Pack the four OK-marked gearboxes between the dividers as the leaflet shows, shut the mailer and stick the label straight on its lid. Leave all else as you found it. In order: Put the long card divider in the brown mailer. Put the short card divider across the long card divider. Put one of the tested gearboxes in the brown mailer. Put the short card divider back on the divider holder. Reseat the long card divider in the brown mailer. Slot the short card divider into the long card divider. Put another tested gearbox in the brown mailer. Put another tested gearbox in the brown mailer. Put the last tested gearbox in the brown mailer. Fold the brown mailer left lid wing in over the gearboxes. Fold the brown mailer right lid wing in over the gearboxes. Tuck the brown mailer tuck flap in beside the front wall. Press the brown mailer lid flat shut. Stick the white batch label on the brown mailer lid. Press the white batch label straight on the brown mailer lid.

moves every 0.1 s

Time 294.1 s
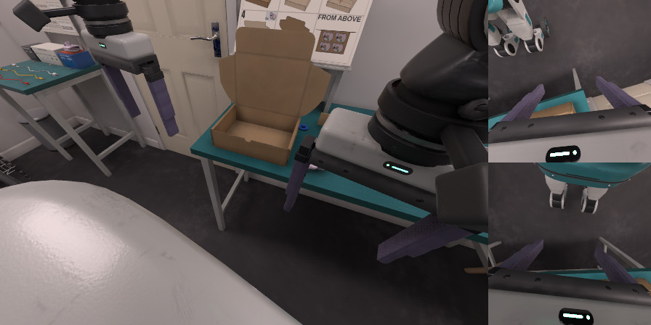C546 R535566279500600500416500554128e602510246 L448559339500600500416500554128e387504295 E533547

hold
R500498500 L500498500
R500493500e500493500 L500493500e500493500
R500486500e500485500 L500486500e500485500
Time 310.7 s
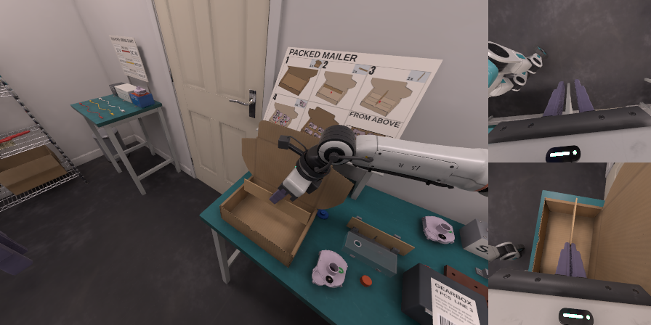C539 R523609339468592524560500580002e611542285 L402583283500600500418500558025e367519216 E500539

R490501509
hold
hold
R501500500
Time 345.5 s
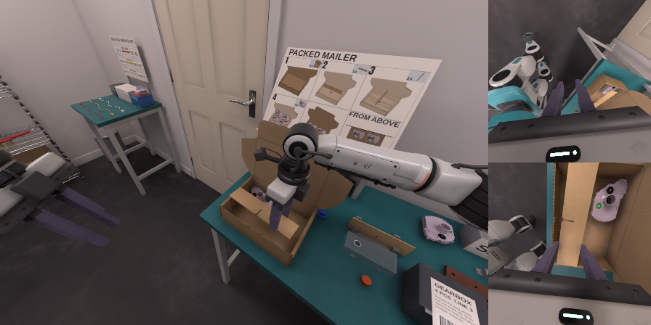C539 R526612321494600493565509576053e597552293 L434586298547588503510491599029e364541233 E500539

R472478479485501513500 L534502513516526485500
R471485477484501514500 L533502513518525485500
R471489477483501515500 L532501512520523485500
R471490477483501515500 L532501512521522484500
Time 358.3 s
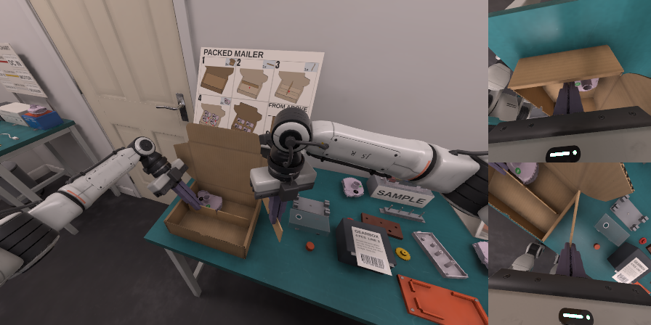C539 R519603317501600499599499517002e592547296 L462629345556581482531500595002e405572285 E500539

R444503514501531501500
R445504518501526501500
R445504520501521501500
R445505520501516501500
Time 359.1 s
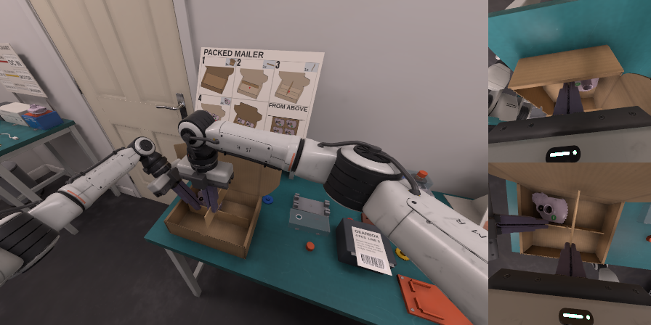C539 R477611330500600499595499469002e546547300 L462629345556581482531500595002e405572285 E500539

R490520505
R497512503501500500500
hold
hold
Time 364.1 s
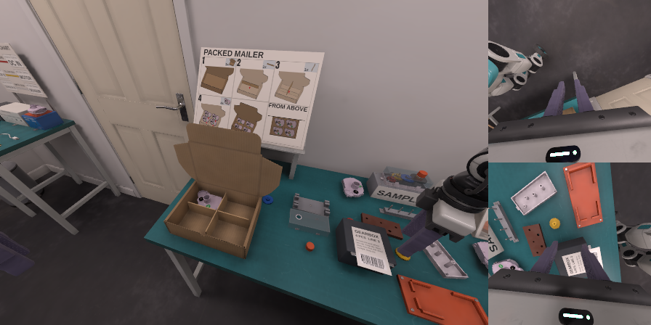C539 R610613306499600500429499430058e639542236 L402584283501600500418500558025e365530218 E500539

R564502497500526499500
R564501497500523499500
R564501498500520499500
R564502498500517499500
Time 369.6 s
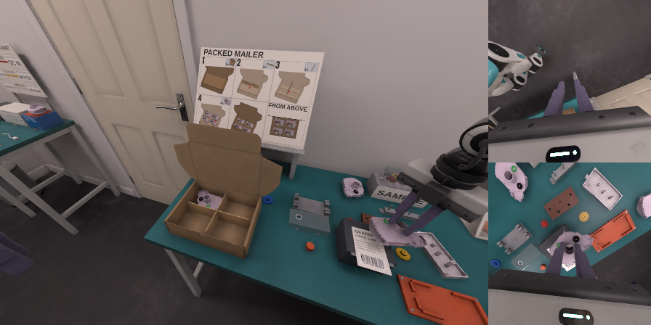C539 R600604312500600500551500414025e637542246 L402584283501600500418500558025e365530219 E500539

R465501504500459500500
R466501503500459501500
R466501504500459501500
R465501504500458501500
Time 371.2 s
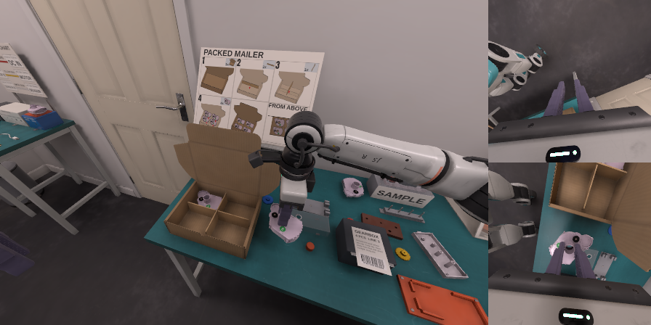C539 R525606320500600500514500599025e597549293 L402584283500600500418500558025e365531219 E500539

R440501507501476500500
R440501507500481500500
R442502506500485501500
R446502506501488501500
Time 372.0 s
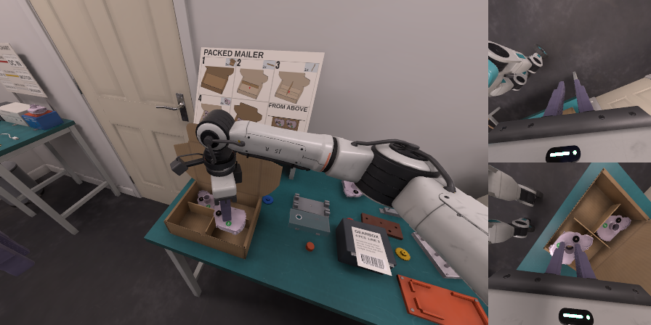C539 R489607323500600500479500598025e560547302 L402584283501600500418500558025e365531219 E500539

hold
hold
R500510501
R500521501
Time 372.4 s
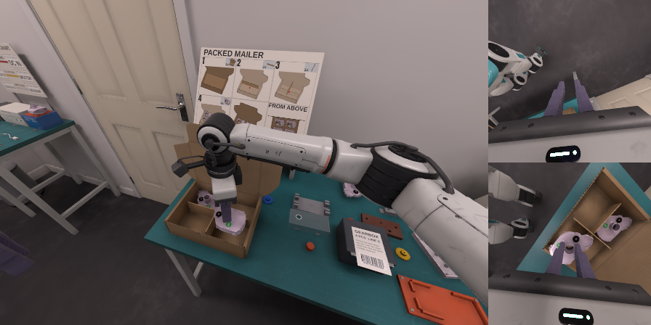C539 R489610324500600500479500598025e560548302 L402584283501600500418500558025e365531219 E500539

R500530500
R500534500
R500534500
R500531500
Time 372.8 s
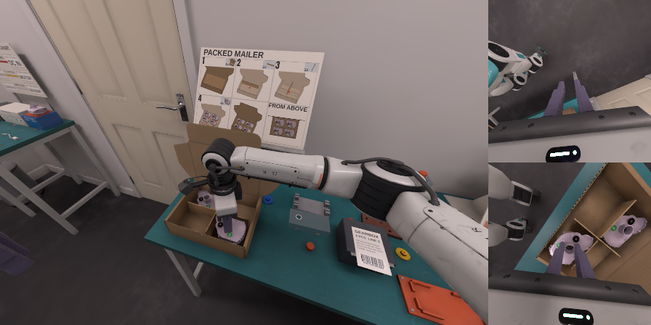C539 R489624324500600500479500598025e560555301 L402584283501600500418500558025e365531219 E500539

R500522500
R500514500500499500526
R500506500
R500502500500500500500
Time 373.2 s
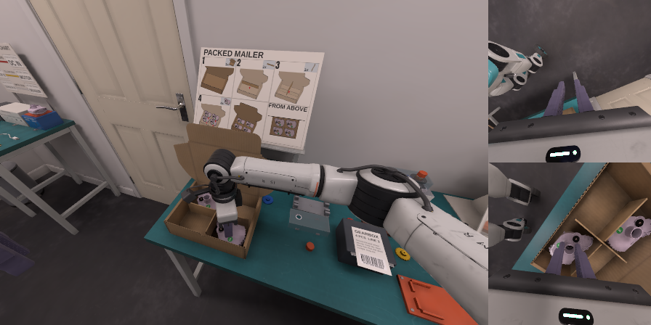C539 R489630324500600500478500598033e560558300 L402584283501600500418500558025e365531219 E500539

hold
hold
hold
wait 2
R500489500
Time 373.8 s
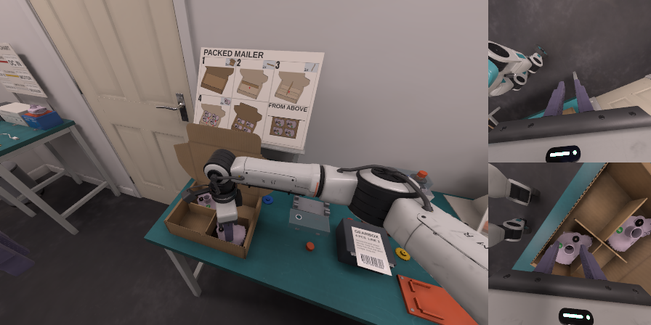C539 R489629324500600500479500598051e560558300 L402584283501600500418500558025e365531219 E500539

R501477500
R502464499500501500500
R505456498500502500500
R514461496500503499500
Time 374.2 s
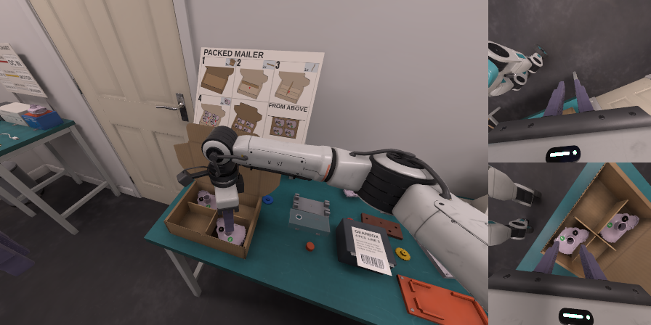C539 R490613323500600500481500598051e562551301 L402584283501600500418501558025e365531219 E500539

R524471493500504499500
R537484489499506499500
R548493485499507499500
R555500482500510499500
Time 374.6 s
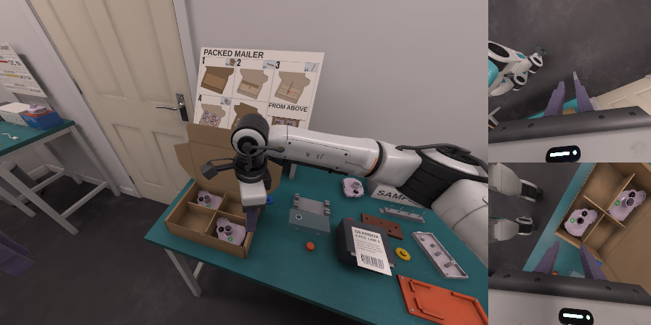C539 R508607318501600501490499599051e577548300 L402584283501600500418501558025e365531219 E500539

R559503481500513499503
R561504481499516498500
R561504480498518497500
R561504480498522497500
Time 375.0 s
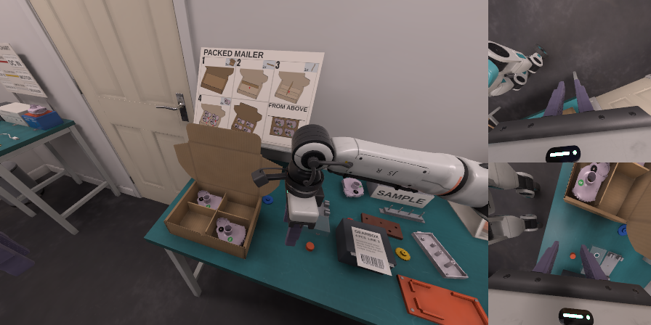C539 R534608310503600500515499599054e601549291 L402584283501600500418501558025e365531219 E500539

R561504481498525497500
R561504480498528497500
R561504479498531497500
R561504480498533497500
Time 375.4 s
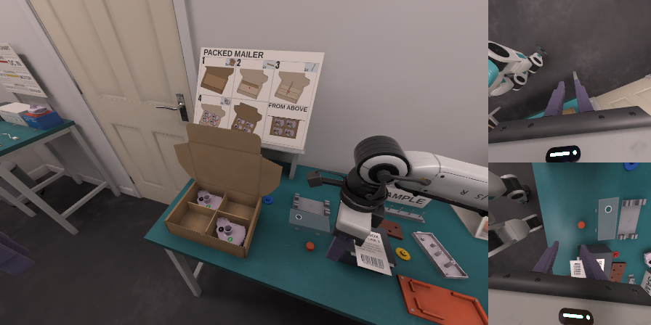C539 R561610301506600496556500583054e622548273 L402584283501600500418501558025e365531219 E500539

R560504480497534497503
R560503480496534497500
R559503479496534497500
R559503480497533498500
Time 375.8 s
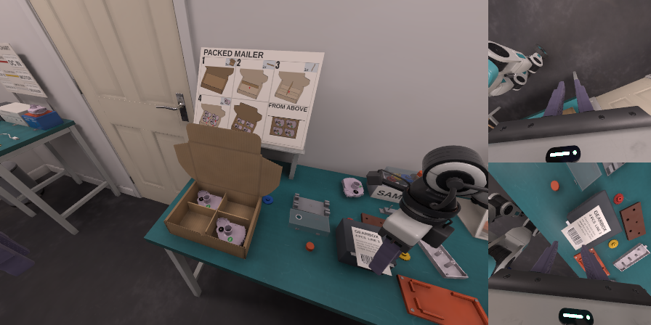C539 R587611292505599489590501544057e635544250 L402584283501600500418501558025e365531219 E500539

R559503480497532498500
R559503480497530498500
R558503480497527499500
R558503481497524499500
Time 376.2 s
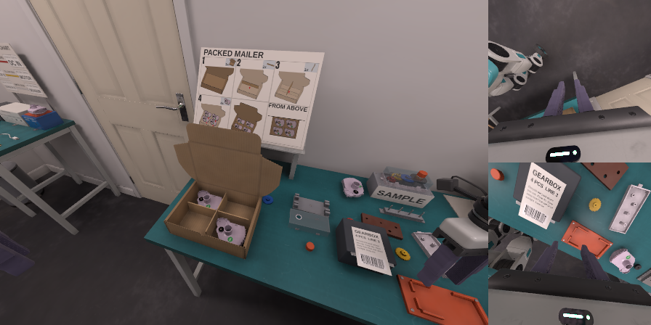C539 R613612284499599483600501501057e640538227 L402584283501600500418501558025e365531219 E500539

R559503481497521499500
R559503481498518500500e499494472
R559503480499515500500
R559503481499512499500
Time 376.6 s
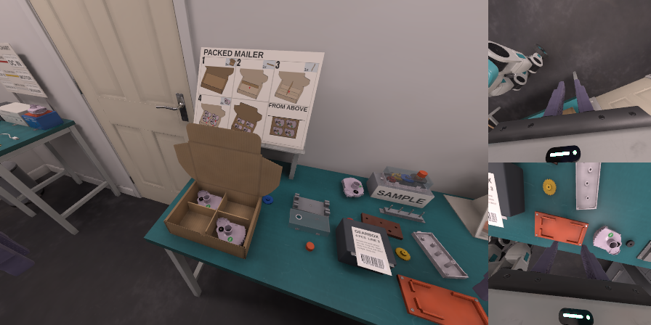C539 R639614275494598481597501474057e639535215 L402584283501600500418501558025e365531219 E500539

R558503481499510499500
R556503483499507499500
R552503484499505499500
R539502488500503499500
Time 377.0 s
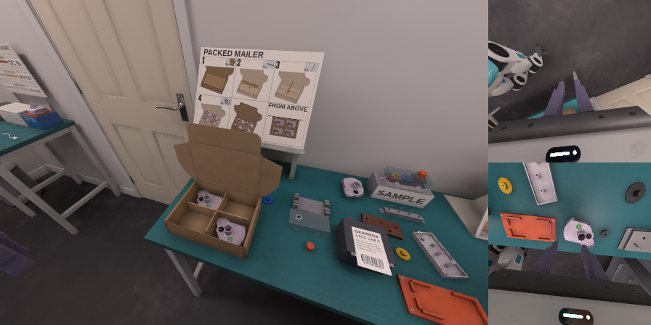C539 R662615268492598481593501464057e639533213 L402584283501600500418500558025e364531219 E500539

R525501493500501499500
R512501497500500499500
hold
hold
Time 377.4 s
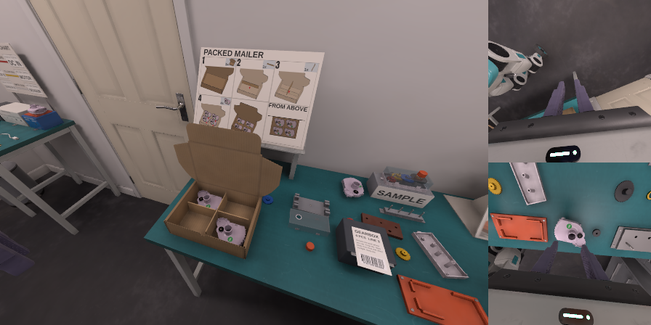C539 R667615266492598481593500463057e639533214 L402584283501600500418500558025e365531219 E500539

hold
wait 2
R500500501
hold
R500500501
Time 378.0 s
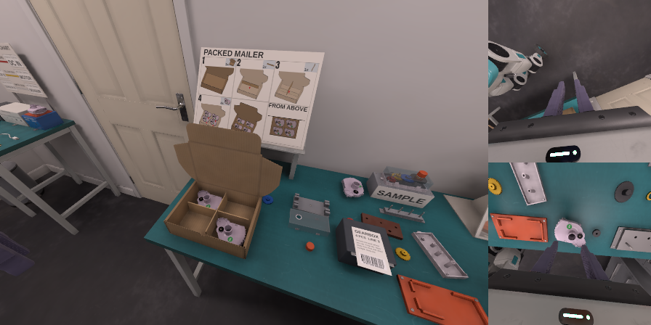C539 R667615267492598481593500463057e639534214 L402584283501600500418500558025e365531219 E500539

hold
hold
hold
R501508499500503500500
R502518499500506500500
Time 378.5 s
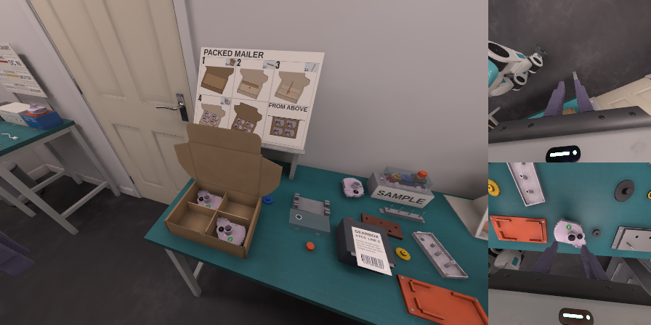C539 R667617267492598481592500461057e639534214 L402584283501600500418500558025e365531219 E500539

R503525499500507500500
R503528499500506500500
R501526500500504500500
R501520500
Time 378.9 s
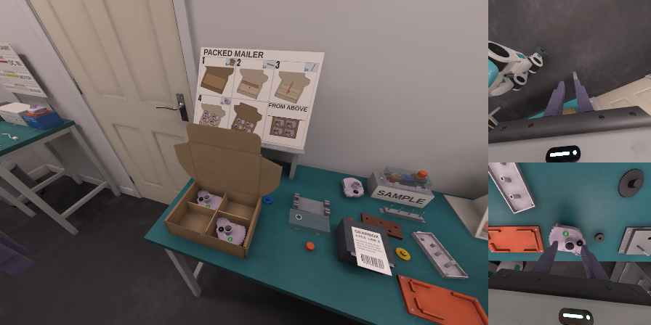C539 R668629266490598481589500454057e639535218 L402584283501600500418500558025e365531219 E500539

R501511500
hold
R500500500
R500500500500500500460
R500500500500500500460
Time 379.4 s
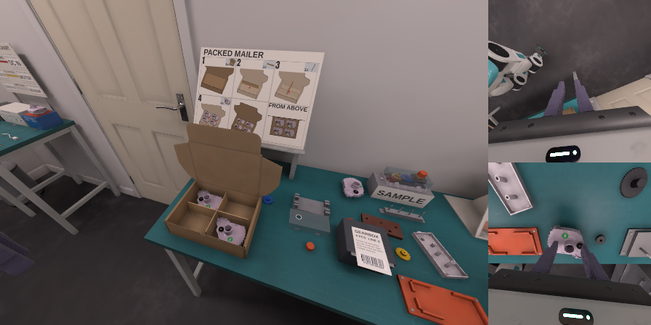C539 R668631266490598481589500454057e640536219 L402584283501600500418500558025e365531219 E500539

R500500500500500500460
R500500500500500500460
R500500500500500500473
hold
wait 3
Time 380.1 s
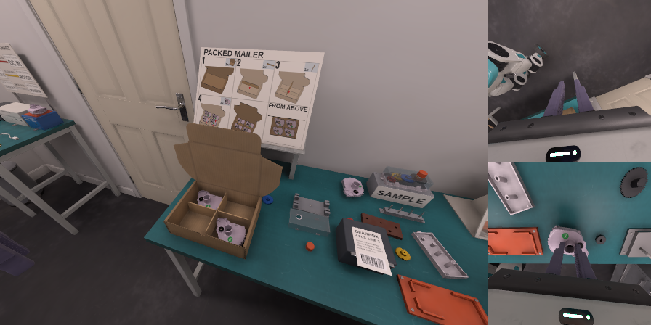C539 R668631266490598481589500454025e640536219 L402584283501600500418500558025e365531219 E500539

hold
R500489500
R500477500
R500462500500499500500e498496486
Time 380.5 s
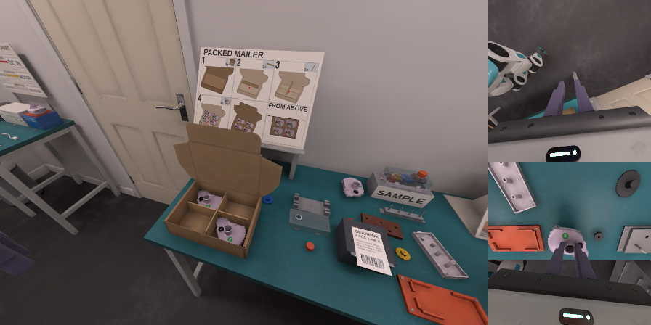C539 R668624266490598482589500454025e639535217 L402584283501600500418500558025e365531219 E500539

R498451501e498498487
R492451503500497500500
R485459506499495500500
R474472511499493501500
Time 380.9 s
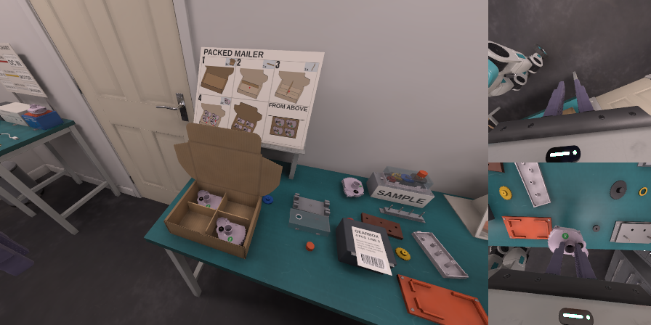C539 R664604268492598481591499459025e639533212 L402584283501600500418500558025e365531219 E500539

R463484517499492501500
R454494521500489501500
R449500523500485501500
R447502524500481501500
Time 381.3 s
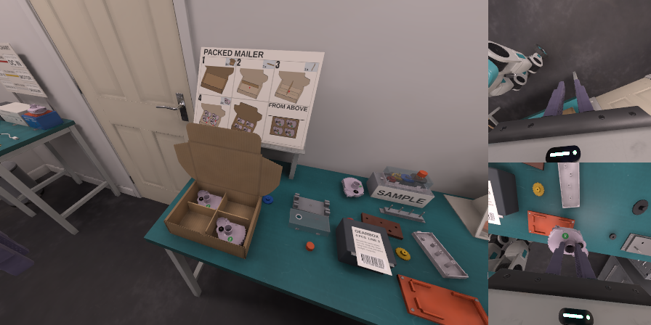C539 R643602277496598480598499478025e639534215 L402584283500600500418500558025e365531219 E500539

R447502524500478501500
R447502524500474501500
R448502524500470501500
R449502524500466501500
